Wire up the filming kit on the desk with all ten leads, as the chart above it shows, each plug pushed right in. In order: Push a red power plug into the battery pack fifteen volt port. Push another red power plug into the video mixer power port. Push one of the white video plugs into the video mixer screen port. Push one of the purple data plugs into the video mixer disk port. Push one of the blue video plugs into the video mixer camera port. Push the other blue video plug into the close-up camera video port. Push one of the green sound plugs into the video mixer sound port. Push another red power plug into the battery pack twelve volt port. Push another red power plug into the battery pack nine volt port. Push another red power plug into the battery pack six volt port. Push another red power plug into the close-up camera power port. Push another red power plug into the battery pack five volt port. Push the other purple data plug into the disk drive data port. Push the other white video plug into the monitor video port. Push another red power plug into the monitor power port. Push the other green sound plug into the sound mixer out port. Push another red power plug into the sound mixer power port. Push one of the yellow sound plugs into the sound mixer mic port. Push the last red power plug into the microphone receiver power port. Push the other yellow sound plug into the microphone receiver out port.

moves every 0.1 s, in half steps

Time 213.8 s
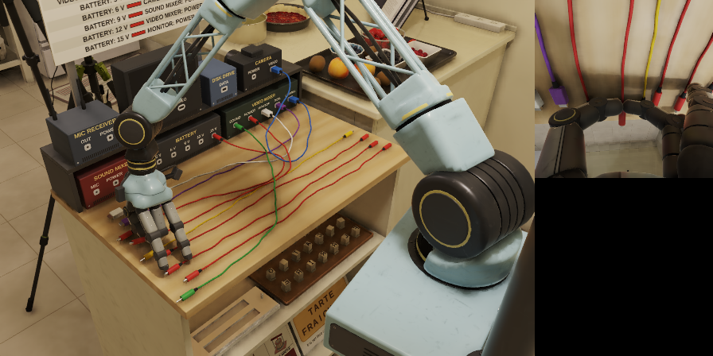C536 R428705471496598482570490429000t500487657i530607670m500508659r470606670e512553483

R514452514t500503499r500492504
R516454513i500496502m500494497r500493504
R513462512i500496502r500494503
R509476507
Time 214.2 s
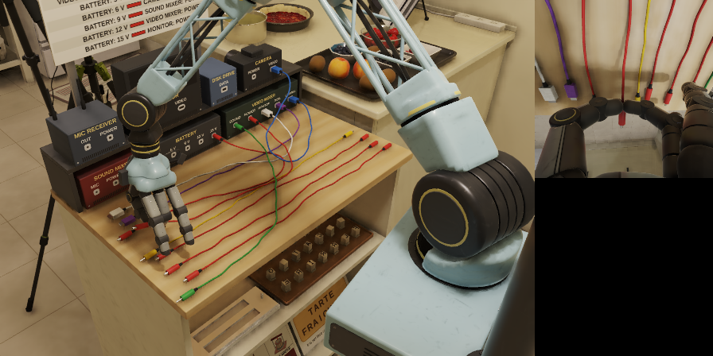C536 R431696473496598483570490429000t500487657i530601674m500508660r470597676e518548482

R504484505i500496502
hold
hold
hold
